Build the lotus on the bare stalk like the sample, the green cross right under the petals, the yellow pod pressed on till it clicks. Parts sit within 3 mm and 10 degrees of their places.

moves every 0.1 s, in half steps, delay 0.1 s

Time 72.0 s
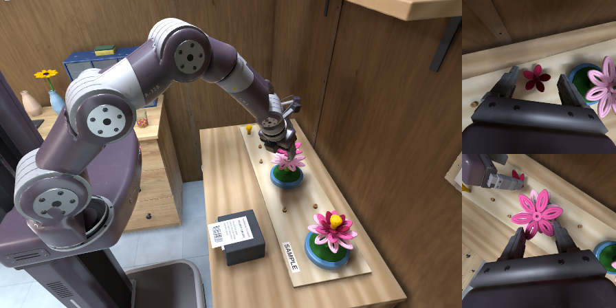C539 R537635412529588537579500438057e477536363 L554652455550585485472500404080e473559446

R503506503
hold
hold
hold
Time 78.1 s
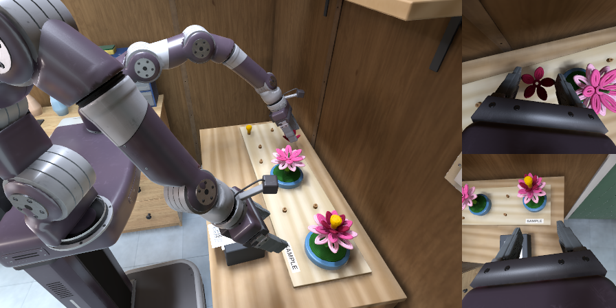C539 R516618328558579520533500405069e442515323 L555639450551585485472500404069e472550442

L483426434
L479440421
L477454412
L477474407
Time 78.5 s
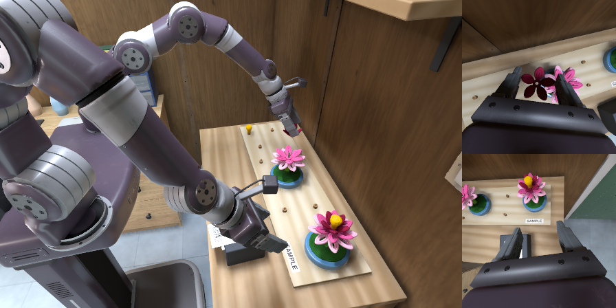C539 R516618327558579520533500405069e442515323 L551625431551585485472500404069e467536432

L477492412
L482512436
L488526462
L494526484
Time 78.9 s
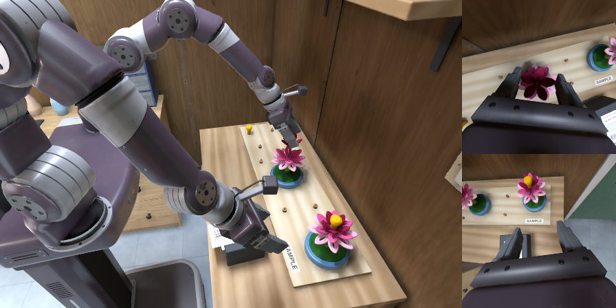C539 R516619327558579520533500405069e442515323 L548628419550585485471500404069e467534424

L497516497500498500500
L497506501
hold
hold
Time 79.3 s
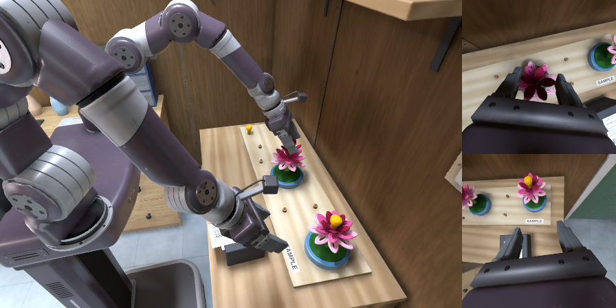C539 R516618327558579520533500405069e442515323 L548631419550585486472500404069e468535424

hold
hold
hold
hold
L497498503
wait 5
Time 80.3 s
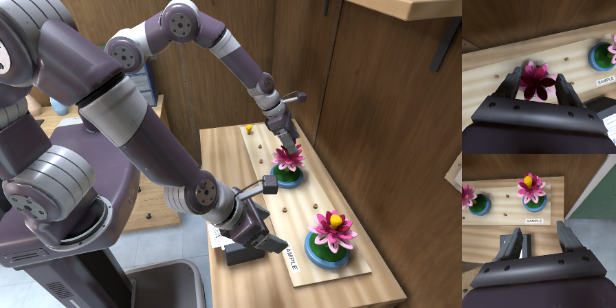C539 R516619327558579520533500405069e442515323 L548631419550585486472500404069e468535424

hold
L497502501
L497506501
L497510501
L497512501
L497516501
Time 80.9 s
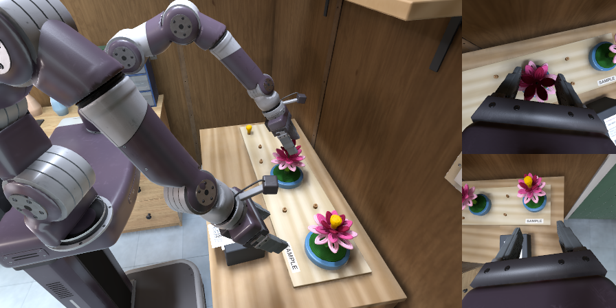C539 R516619327558579520533500405069e442515323 L547633419550585485472500404069e468536424

L497520501
L497520501
L498514499500500500511
L498506499
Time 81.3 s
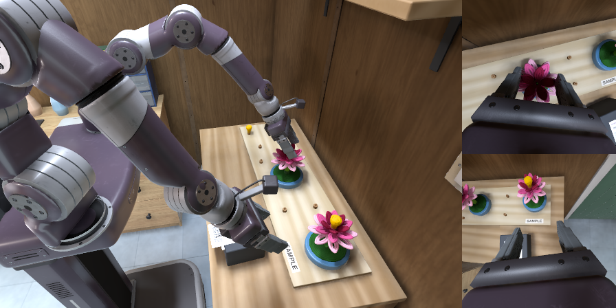C539 R516619327558579520533500405069e442515323 L548637419550585485472500404073e470539424

hold
hold
hold
hold
L487492505
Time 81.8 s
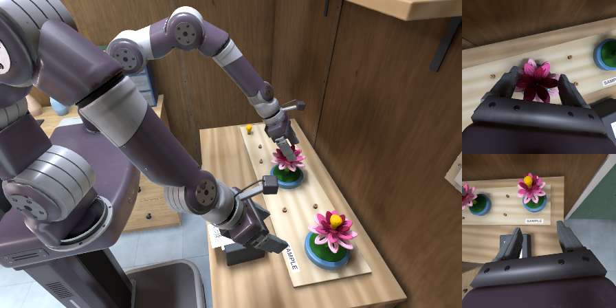C539 R516619327558579520533500405069e442515323 L548638419550585486472500404080e470540424

L473484512
L456480531498498499500
L440480553500494500500
L438488574500490500500
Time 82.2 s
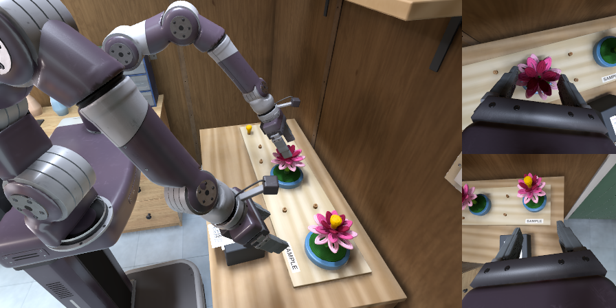C539 R516619327558579520533500405069e442515323 L541635424551585486473500404080e464534428

L441498588499486502465
L446504595499482502500
L449508598501478503500
L451512599501476503500
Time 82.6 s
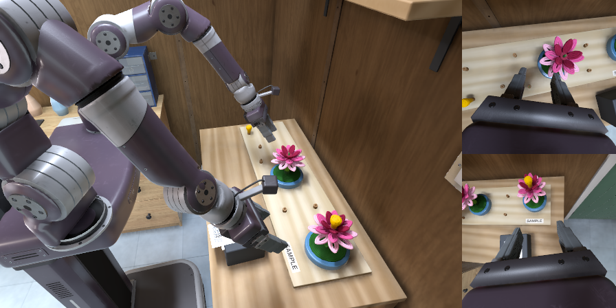C539 R516619327558579520533500405069e442515323 L528634445552585493487499401045e456532437

L454516598501476503500
L456516598502474501500
L457518599502474501500
L460522598502478501500
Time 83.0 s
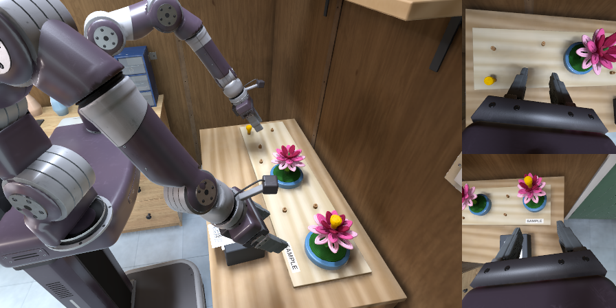C539 R516618327558579520533500405069e442515323 L519638464552585501503499400045e451534446

L461526596501480503500
L466528594501484503500
L472534586500488500500
L484536563501492498500
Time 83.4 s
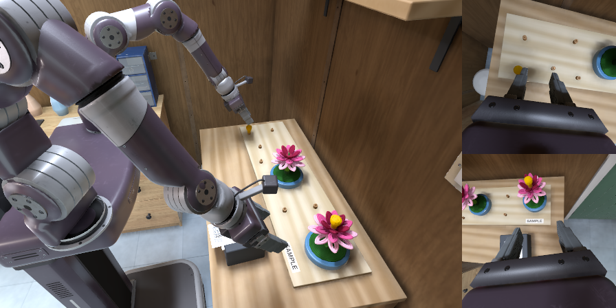C539 R516618328558579520533500405069e442515323 L512644485550586508516499401045e449540458

L495534537502496501500
L504526517
L505518504
hold
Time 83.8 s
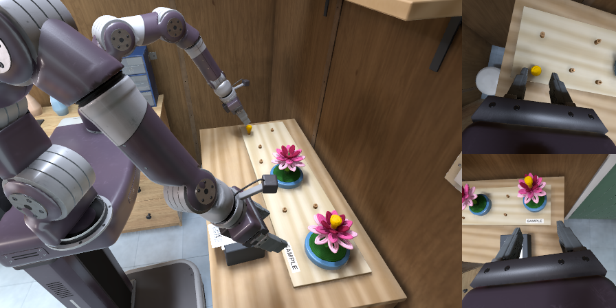C539 R516618328558579520533500405069e442515323 L511652493550586509519500402045e450546461

hold
hold
hold
hold
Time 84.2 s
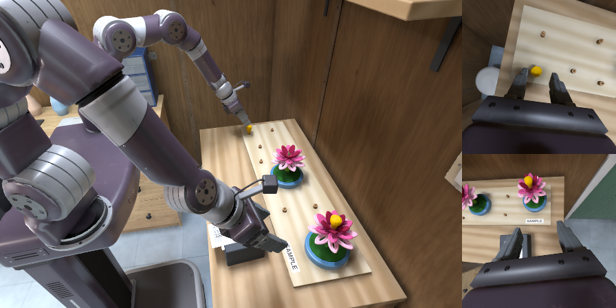C539 R516618328558579520533500405069e442515323 L511652492550586509519500402045e450546461

hold
hold
L499498497
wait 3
L506508502
L510520507
L514530508
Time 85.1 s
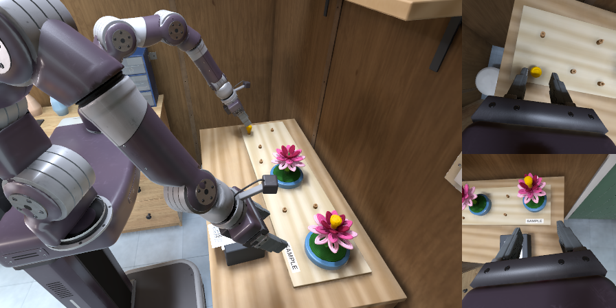C539 R516618328558579520533500405069e442515323 L512653493550586509519500402045e452549462

L515532506
L509526504
L504514502
hold
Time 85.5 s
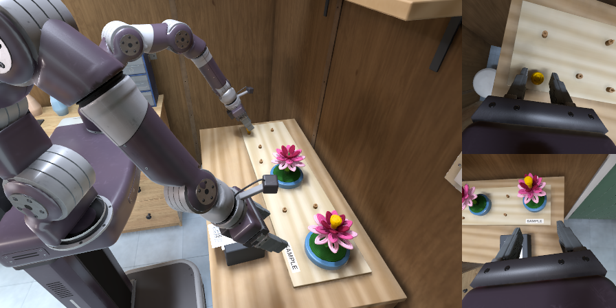C539 R516618328558579520533500405069e442515323 L515660494550586509519500402045e454555463

hold
L498498499
L498500499500500500460
L498498499500500500460
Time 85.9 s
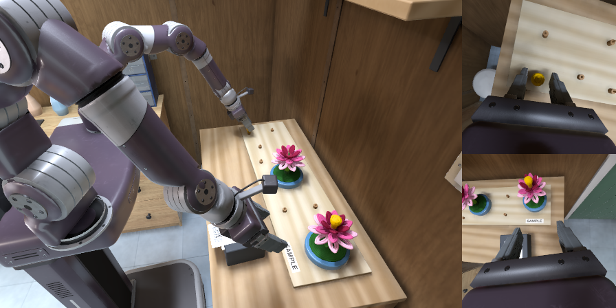C539 R516618328558579520533500405069e442515323 L515660494550586509519500402031e454555463

L498498499501500498469
hold
L498498499500500500500
hold
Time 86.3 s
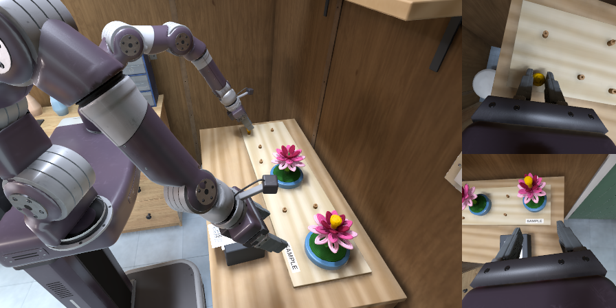C539 R516618328558579520533500405069e442515323 L515660494550586510519500402027e454555463

hold
L499482497
L500466496
L503448482500502500500
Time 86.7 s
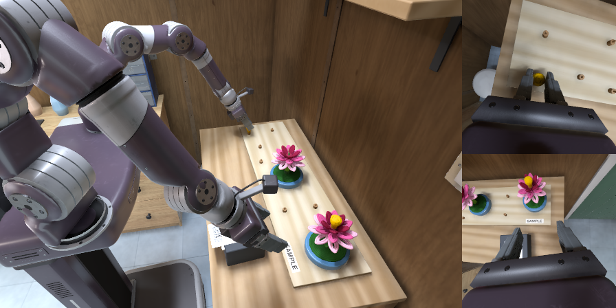C539 R516618328558579520533500405069e442515323 L515658494550586510519500402027e453552463

L509436463500504500500
L519434436500508500500
L527440416500512500500
L530448404500516500500
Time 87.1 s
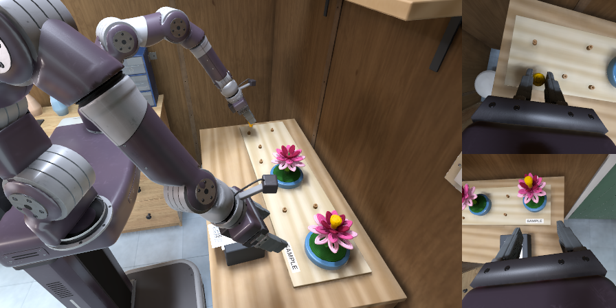C539 R516618328558579520533500405069e442515323 L519644482551586507514501401027e454540454

L531452402498520499500
L530458400497524501500
L531462398497526501500
L533464397498526499500
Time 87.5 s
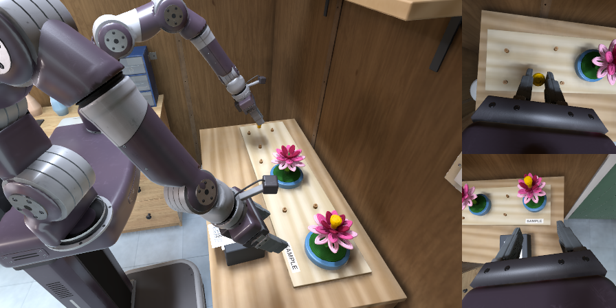C539 R516618328558579520533500405069e442515323 L527635461551586499497500400027e457532444

L533466397500524500500
L531468396500522500500
L531470396498520499500
L533472399498516499500
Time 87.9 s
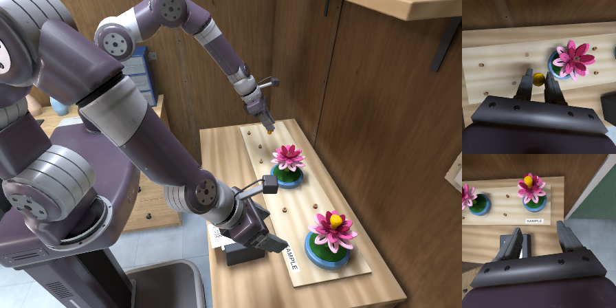C539 R516618327558579520533500405069e442515323 L533629441550586492483501402027e460527433

L532478405498512499500
L526486424498508499500
L517494446
L507504473
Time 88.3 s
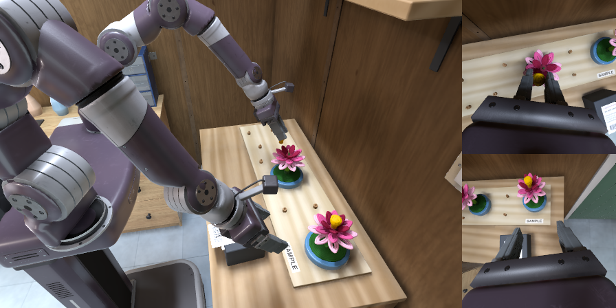C539 R516619327558579520533500405069e442515323 L540625421549586487475500403027e462527425

L501510492501502498500
L497508501
L497502501
L497500501
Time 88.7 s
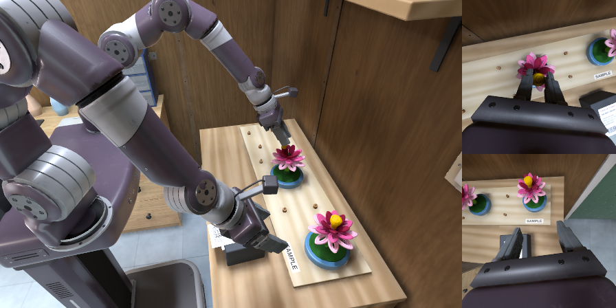C539 R516618327558579520533500405069e442515323 L540627420549586487474500403027e463529424

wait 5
L497498501
L497498503
hold
hold
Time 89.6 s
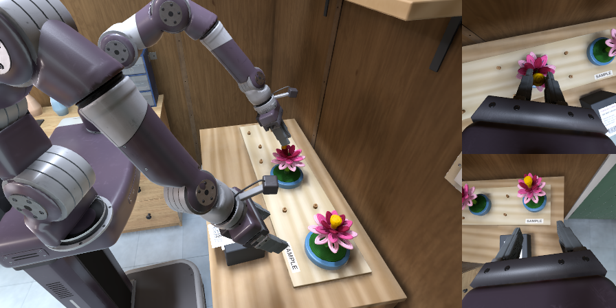C539 R516619327558579520533500405069e442515323 L540627420549586487474500403027e463529424

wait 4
L503500499
L510502498
L516508498
L519510497
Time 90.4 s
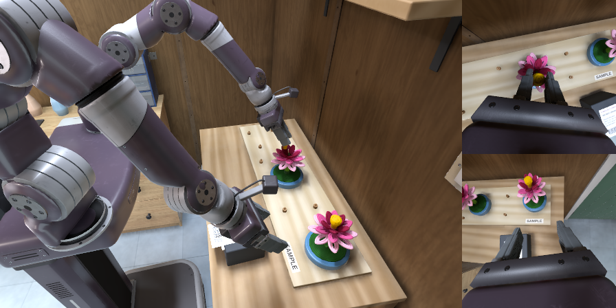C539 R516618327558579520533500405069e442515323 L542628420549586487474500403027e465530424

L514510497
L509510499
L502508501
L497508501
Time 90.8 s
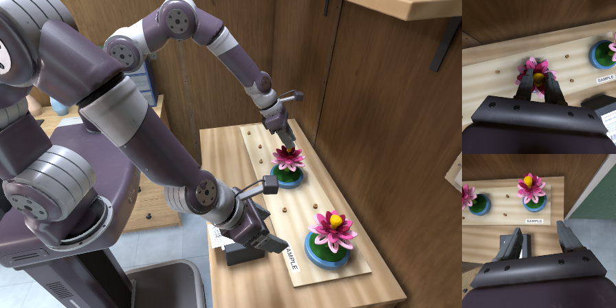C539 R516619327558579520533500405069e442515323 L545631420549586487474500403027e467533424

L497508501
L497510501
L498510499
L498510499
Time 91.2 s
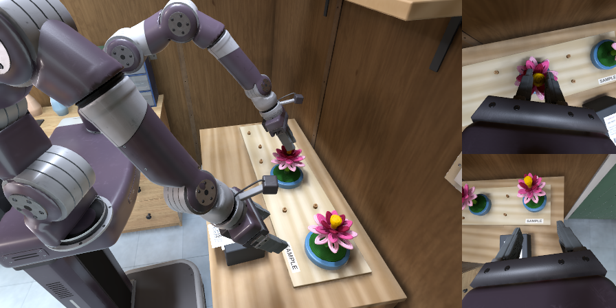C539 R516619327558579520533500405069e442515323 L545633420549586487474500403027e468535424

hold
hold
hold
hold
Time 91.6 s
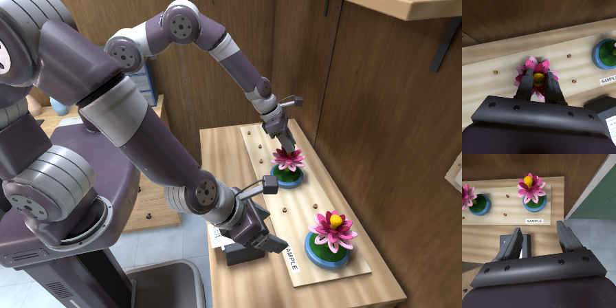C539 R516619327558579520533500405069e442515323 L545634420549586487474500403027e468536424

L497498501
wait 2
L497502501
L497508501
L497510501
L496514500
L497516501
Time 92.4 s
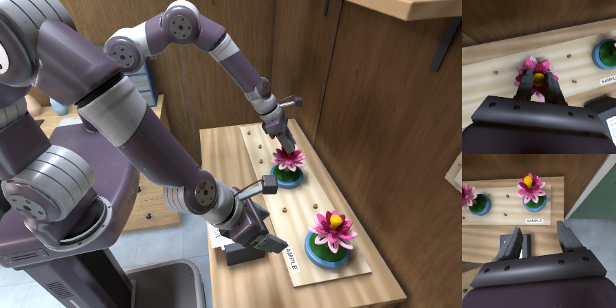C539 R515618327558579520533500405069e442515323 L545635420550586487474500403027e468536424

L496518500
hold
hold
L496514500
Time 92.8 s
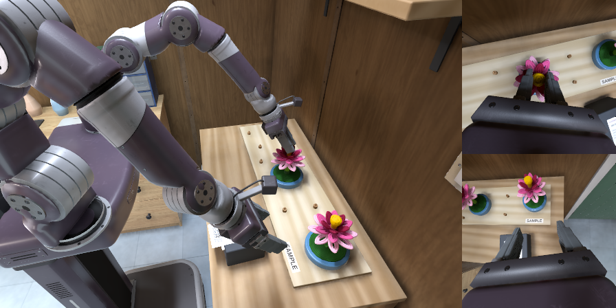C539 R515618327558579520533500405069e442515323 L545635420550585487474500403027e468536424

L496508500
L496500500
L496494500
L496492500
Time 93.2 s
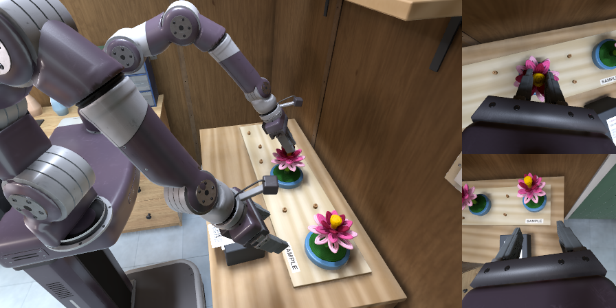C539 R516619327558579520533500405069e442515323 L545635420549586487474500403027e468536424

hold
hold
hold
hold
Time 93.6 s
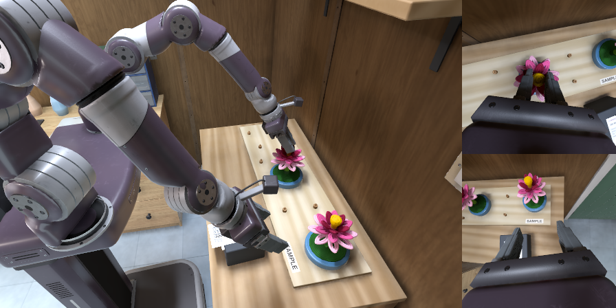C539 R516618327558579520533500405069e442515323 L545635420549586487474500403027e468536424

L497496501
L497498501498500499515
hold
L498500499
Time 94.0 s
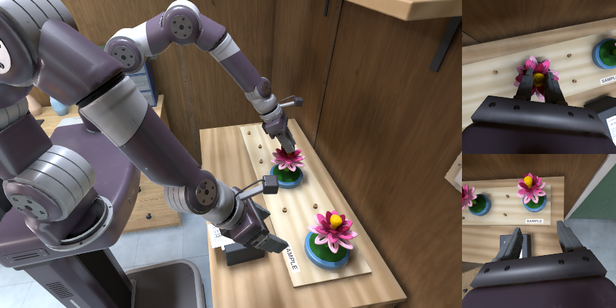C539 R516618327558579520533500405069e442515323 L545634420549586486474499403042e468536424

hold
L496498500
L492488503
L488478503
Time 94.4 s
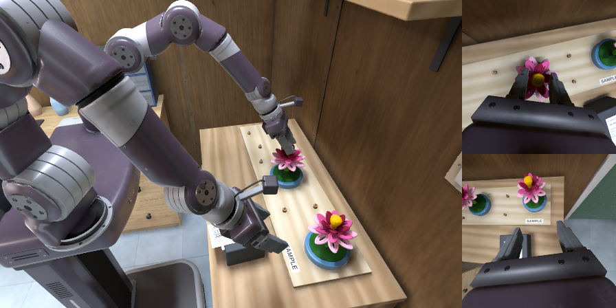C539 R516619327558579520533500405069e442515323 L545634420549586486474499403042e467535424

L476466505
L466454509
L456444512
L453438513
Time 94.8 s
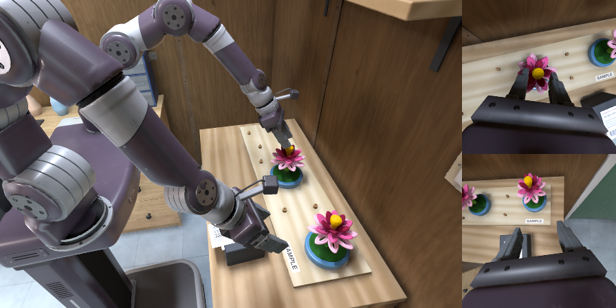C539 R516619327558579520533500405069e442515323 L540626421549586486474500403042e461526425

L456442512
L460450511
L468462508
L478472506
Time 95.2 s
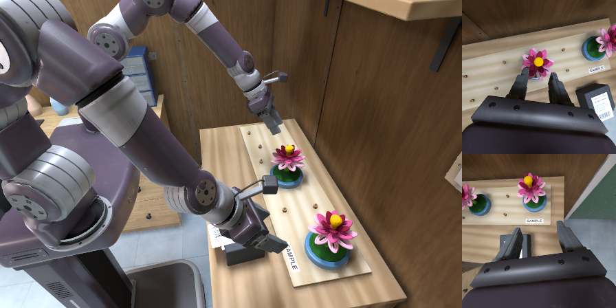C539 R516618327558579520533500405069e442515323 L531614423550586486474500403042e452517426

L488486503
L495496502502500501500
hold
hold
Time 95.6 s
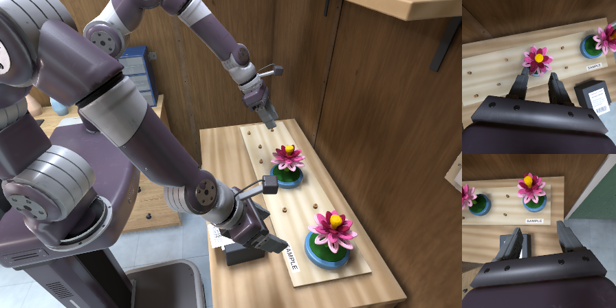C539 R516619327558579520533500405069e442515323 L529612424549586487474500403042e450515426

hold
hold
hold
hold
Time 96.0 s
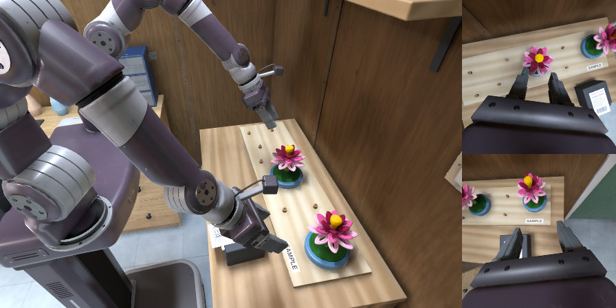C539 R516618327558579520533500405069e442515323 L529612424549586487474500403042e450515426

hold
hold
hold
hold
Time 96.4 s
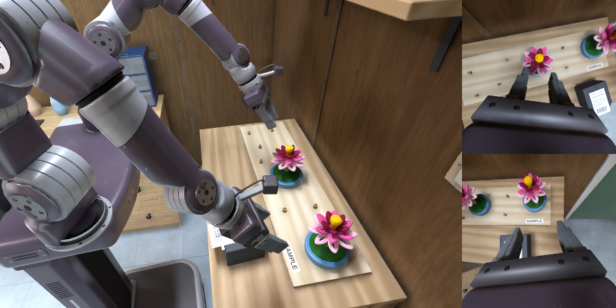C539 R516619327558579520533500405069e442515323 L529612424549586487474500403042e450515426

done
